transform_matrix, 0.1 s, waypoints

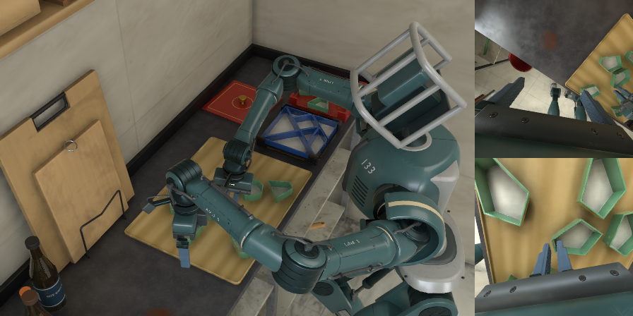R 473 -89 56, 9 0 -100, 100 -3 9, 13. L 523 246 271, 0 0 -100, 0 -100 0, 110. Base. Camera 311 1091 1301, 9 -74 -66, -99 -12 0
right matrix: 0.035 0.995 0.093 0.473 0.999 -0.035 -0.001 -0.089 0.003 0.092 -0.996 0.056; gripper: 0.013
left matrix: 1.000 0.000 0.000 0.523 0.000 -1.000 0.000 0.246 0.000 0.000 -1.000 0.271; gripper: 0.110
base: 0.000 0.000 0.000

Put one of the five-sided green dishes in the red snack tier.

right matrix: 0.039 0.995 0.097 0.473 0.999 -0.040 0.005 -0.095 0.009 0.096 -0.995 0.049
